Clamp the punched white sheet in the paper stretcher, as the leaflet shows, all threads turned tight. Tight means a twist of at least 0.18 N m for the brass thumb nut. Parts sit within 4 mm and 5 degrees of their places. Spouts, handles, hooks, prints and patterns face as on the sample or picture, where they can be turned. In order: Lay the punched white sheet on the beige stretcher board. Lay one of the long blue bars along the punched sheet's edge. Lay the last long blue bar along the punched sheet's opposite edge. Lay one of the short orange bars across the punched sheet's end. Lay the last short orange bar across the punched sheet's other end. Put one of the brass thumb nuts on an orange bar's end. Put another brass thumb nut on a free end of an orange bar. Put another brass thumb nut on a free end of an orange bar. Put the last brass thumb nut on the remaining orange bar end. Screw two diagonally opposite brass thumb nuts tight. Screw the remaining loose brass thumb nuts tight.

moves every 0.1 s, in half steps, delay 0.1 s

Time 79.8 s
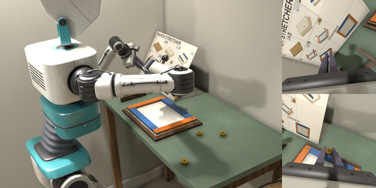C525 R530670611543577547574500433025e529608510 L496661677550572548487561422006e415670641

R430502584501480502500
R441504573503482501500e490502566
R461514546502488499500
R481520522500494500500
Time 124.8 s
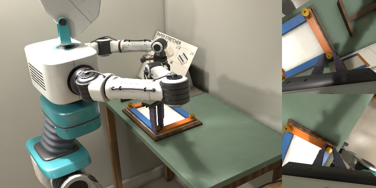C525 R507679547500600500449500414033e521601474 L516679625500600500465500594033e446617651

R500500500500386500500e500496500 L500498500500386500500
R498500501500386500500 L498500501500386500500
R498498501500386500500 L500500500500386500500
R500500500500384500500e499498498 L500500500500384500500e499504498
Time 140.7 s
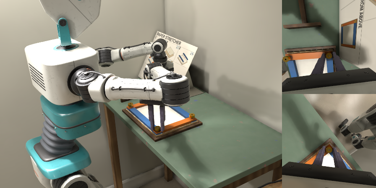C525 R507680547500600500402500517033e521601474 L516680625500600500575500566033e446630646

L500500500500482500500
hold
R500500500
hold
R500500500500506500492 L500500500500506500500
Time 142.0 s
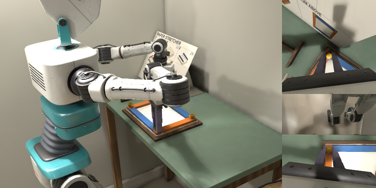C525 R507680547500600500486500599025e521602474 L516680625500600500586500449023e446626648

R500500500500614500500 L500500500500614500500
R500500500500612500500e500494500 L500500500500612500500
R500500500500612500500 L500500500500612500500
R500500500500614500500 L500500500500614500500
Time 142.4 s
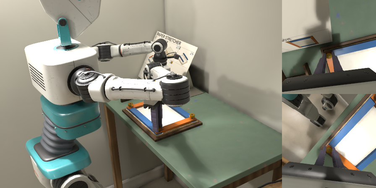C525 R507680547500600500566500575025e521601474 L516680625500600500518500402023e446623649

R500500500500614500500 L500500500500614500500e498488505
R500500500500612500500 L500500500500612500500
R500500500500612500500 L500500500500612500500
R500500500500614500500e500496500 L500500500500614500500
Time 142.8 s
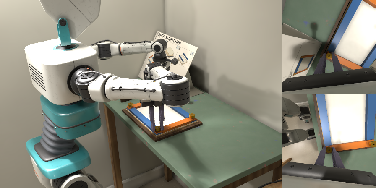C525 R507680547500600500600500499025e521602474 L516680625500600500437500422023e445621650

R500500500500614500500 L500500500500614500500
R500500500500612500500 L500500500500610500500
R500500500500604500500 L500500500500602500500e500486504
R500500500500592500504 L500500500500594500500
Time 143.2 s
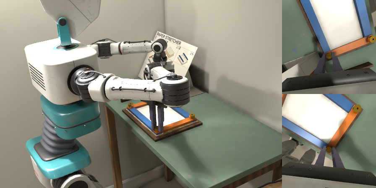C525 R507680547500600500567500426024e521602474 L516680625500600500400500493023e445619651

R500500500500582500500e499492498 L500500500500582500500
R500500500500574500500 L500500500500574500500
R500500500500572500500 L500500500500572500504
R500500500500572500500 L500500500500572500500
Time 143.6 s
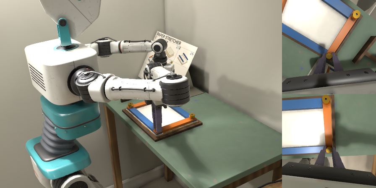C525 R507680547500600500516500401026e521601474 L516680625500600500413500549025e446618651

R500500500500570500500 L500500500500570500500
R500500500500570500490 L500500500500570500500
R500500500500570500500 L500500500500570500500
R500500500500564500500 L500500500500564500500e497490503
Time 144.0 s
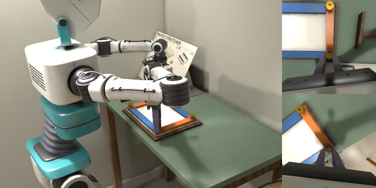C525 R507680547500600500464500407025e521602473 L516680625500600500449500586024e446618651

R500500500500540500500 L500500500500540500500
L500500500500516500500
hold
hold
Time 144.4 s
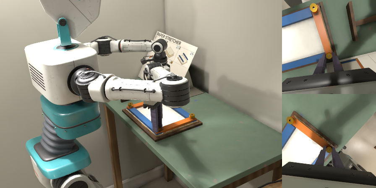C525 R507680547500600500449500414025e521602473 L516680625500600500466500594025e446616651

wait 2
R500500500500532500500
R500500500500556500500e500496500
R500500500500540500500
hold
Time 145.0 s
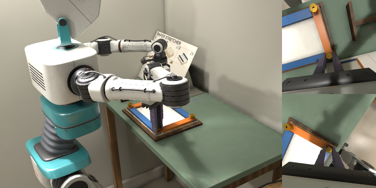C525 R507680547500600500430500429025e521601473 L516680625500600500466500594025e446616651

hold
R500500500500530500500
R500500500500554500500
R500500500500540500500
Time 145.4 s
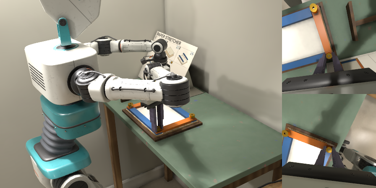C525 R507680547500600500419500442025e521602473 L516680625500600500466500594025e446616651

R500500500500514500504
hold
R500500500500500500504
hold
hold
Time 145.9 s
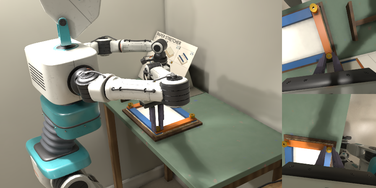C525 R507680547500600500412500452024e521602473 L516680625500600500466500594025e446616651

hold
hold
hold
R500500500500498500510
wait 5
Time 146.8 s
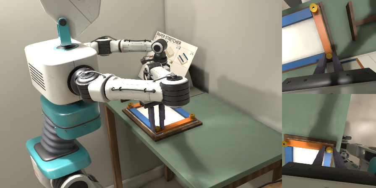C525 R507680547500600500412500452034e521602473 L516680625500600500466500594025e446616651

R500500500500480500500
R500500500498444501500
R500500500498412501500e502494499
R500500500500394500500
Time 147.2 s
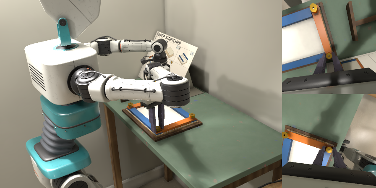C525 R507680547500600500437500422034e521602474 L516680625500600500466500594025e446616651

R500500500500386500500
R500500500500384500500e500498500
R500500500500384500500
R500500500500384500500
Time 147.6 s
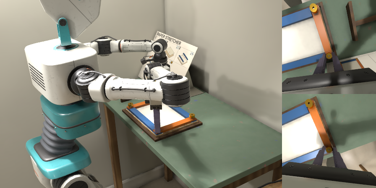C525 R507680547500600499519499402034e521601474 L516680625500600500466500594025e446616651

R500500500500384500500e500500500
R500500500500384500500
R500500500501390502500
R500500500501402502500e498498496
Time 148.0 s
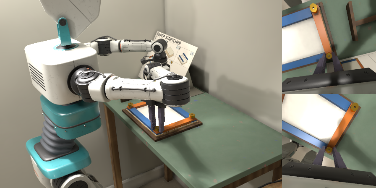C525 R507680547500600500587500451034e521602474 L516680625500600500466500594025e446616651

R500500500500428500484
R500500500500466500500
hold
hold
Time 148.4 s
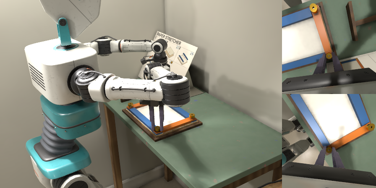C525 R507680547500600500598500482024e521601474 L516680625500600500466500594025e446616651

hold
hold
R500500500500516500500
R500500500500544500500
R500500500500568500500
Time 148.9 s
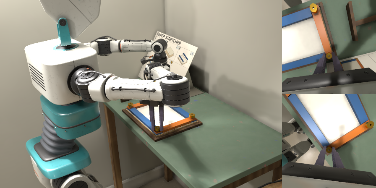C525 R507680547500600500594500467024e521602474 L516680625500600500466500594025e446616651

R500500500500582500500e499494498
R500500500500586500500
R500500500500580500500
R500500500500572500500
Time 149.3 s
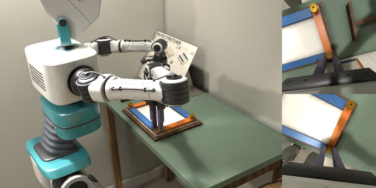C525 R507680547500600500559500419025e521601473 L516680625500600500466500594025e446617651

R500500500500568500500
R500500500500568500500
R500500500500570500500
R500500500500570500492e500492504
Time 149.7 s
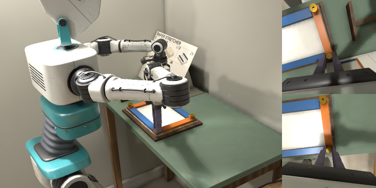C525 R507680547500600500511500401026e521602473 L516680625500600500466500594025e446617651

R500500500500570500500
R500500500500570500500
R500500500500570500500
R500500500500554500504
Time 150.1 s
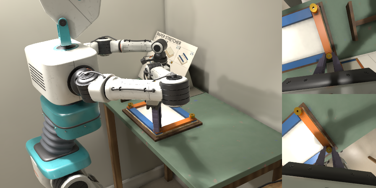C525 R507680547500600500460500409025e521602473 L516680625500600500466500594025e446617651

R500500500500526500500
hold
hold
hold
hold
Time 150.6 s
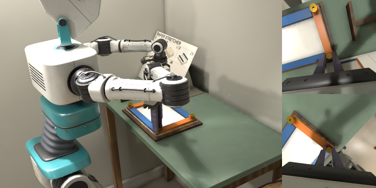C525 R507680547500600500450500413025e521602473 L516680625500600500466500594025e446617651

R500500500500502500514 L500500500500500500513
hold
hold
hold
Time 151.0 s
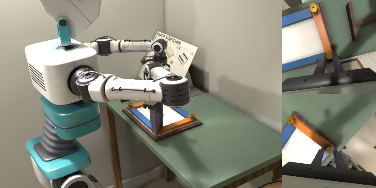C525 R507680547500600500449500414039e521602473 L516680625500600500466500594025e446617651

hold
hold
hold
hold
L500500500500500500479
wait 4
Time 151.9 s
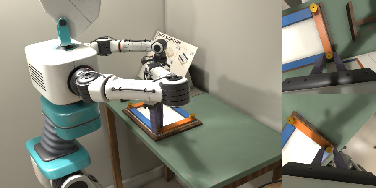C525 R507680547500600500449500414039e521602473 L516680625500600500466500594027e446617651

hold
L500500500500512500500
L500500500500532500492
L500500500500546500500
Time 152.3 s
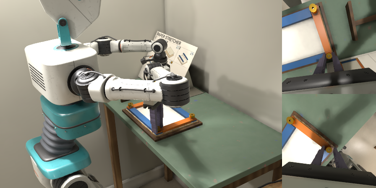C525 R507680547500600500449500414039e521602473 L516680625500600500472500596025e446616651

L500500500500548500500
L500500500500536500500
L500500500500518500500
hold
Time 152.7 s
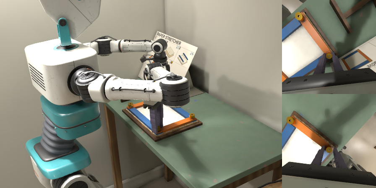C525 R507680547500600500449500414039e521602473 L516680625500600500501500600024e446616651

hold
L500500500500514500500
L500500500500528500500
L500500500500520500500
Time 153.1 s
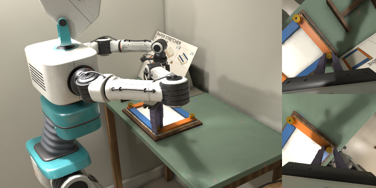C525 R507680547500600500449500414039e521602473 L516680625500600500510500600024e446616651

hold
L500500500500502500504
hold
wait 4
L500500500500510500500
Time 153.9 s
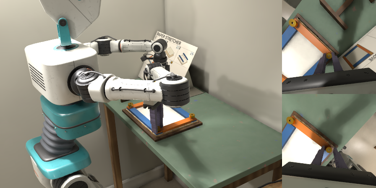C525 R507680547500600500449500414039e521602473 L516680625500600500515500599023e446616651

L500500500500518500500
L500500500500514500500
L500500500500508500500
hold
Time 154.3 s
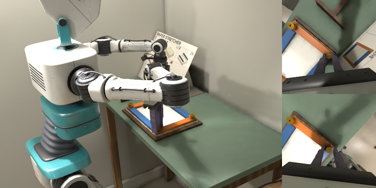C525 R507680547500600500449500414039e521602473 L516680625500600500523500597023e445616651

hold
L500500500500502500515
hold
hold
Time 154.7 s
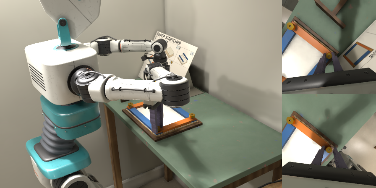C525 R507680547500600500449500414039e521602473 L516680625500600500523500597023e445616651

hold
hold
hold
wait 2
R500494500 L500492500500492500500
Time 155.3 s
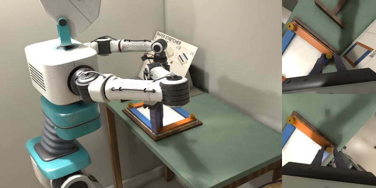C525 R507680547500600500449500414039e521602473 L516680625500600500524500597038e446616651

R500486500500496500500 L500486500500484500500
R500482500500480500500 L500482500500476500500
R502482499498458501500 L497482499500466500500
R511482504498430501500 L492482497500440500500e496492506
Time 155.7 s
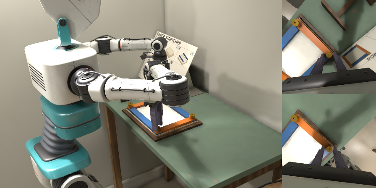C525 R507676547500600500464500407039e521601473 L516676625500600500506500600038e446615652

R518482512500410500500 L486484493500414500500e493494510
R524484514500402500500 L480486489500402500500e491494513
R525484513500400500500 L476486486500400500500
R532488517502400499500e503490512 L472488486500398500500
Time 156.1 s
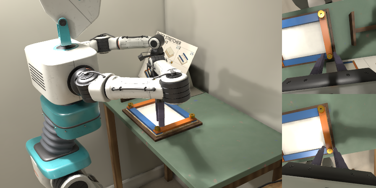C525 R512673549500600500534500406039e522600475 L512673623500600500440500580038e444614654

R538494520500402500500 L468490483498398501500
R543496522500400500500 L463494481498400501500
R543498522500400500500 L460498479501400502500
R545498522502400499500 L459498477501398502500
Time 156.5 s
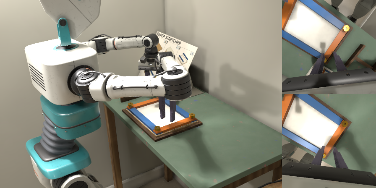C525 R521672554500600499589500455039e523599479 L504671619501600500401501515038e441617658

R546498523502400499500 L457498478498398501500e488510512
R546498523500400500500 L458498479498398501500e486488517
R544498524499400498500 L458500479498398501500e486486517
R543498522501400497500 L459498477500400500500e490498511
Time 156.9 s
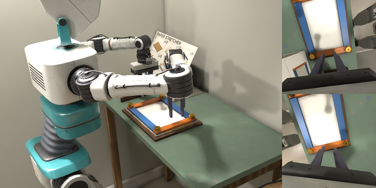C525 R531671560500600500596501529039e525599485 L495671614501600500419501442038e437616661

R545498522502400499500 L457498478499400503500e491506509
R543500522500400500500 L460498479499398503500e490490511
R540500521500400500500 L462500480498398501500e492480510
R537502519500400500500 L461500480498400501500
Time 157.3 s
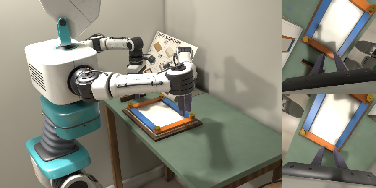C525 R540671565499600500549500587039e527600491 L486671609501600500482500402038e435614663

R532506517500400500500e505504520 L462500480498400501500
R523510512501400497500e503498516 L468504483499398503500
R515516509501400497500 L476508486500398500500
R511518506500402500500 L482512490500398500500
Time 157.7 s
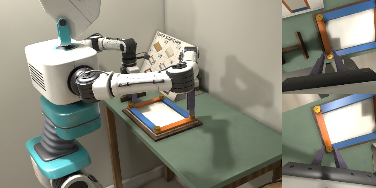C525 R545673567500600500475500597039e528601494 L479672605501600500555500417038e434616664

R511518504500404500500 L489516494498398501500
R505516502500416500500 L491518495498400501500
R500516500500432500500 L492516497500402500500
R500516500500454500500 L495516498500414500500e499506498
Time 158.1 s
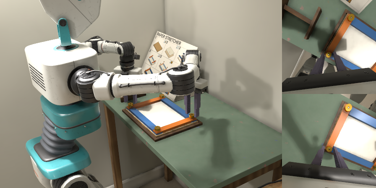C525 R547677568500600500423500563039e528604495 L476675604500600500598500478038e433620664

R500514500500476500500 L499514498500432500500e498504501
R500510500 L502514499500456500500
R500504500500498500500 L500514500500476500500
L500508500500490500500
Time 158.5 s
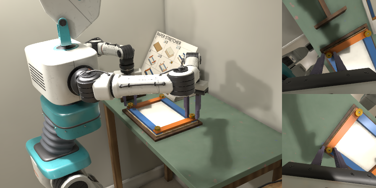C525 R547679568499600500416500554039e528604496 L476678604500600500599500515038e433621664

hold
hold
L500502500
R498498501500500500479 L498502501500500500479
L498502501
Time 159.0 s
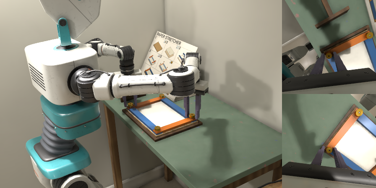C525 R547679568499600500416500554039e528604496 L476679604500600500599500516038e433622664

hold
hold
hold
hold
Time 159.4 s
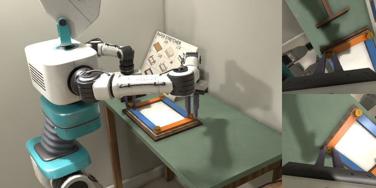C525 R546679568499600500416500554024e528604496 L476679604500600500599500516024e433622664

R502500499499506498500 L500500500500506500500
R502500499499538498500 L500500500500538500500
R502500499500574500500 L500500500500574500500
R502500499500598500500e499492498 L499500498500598500500
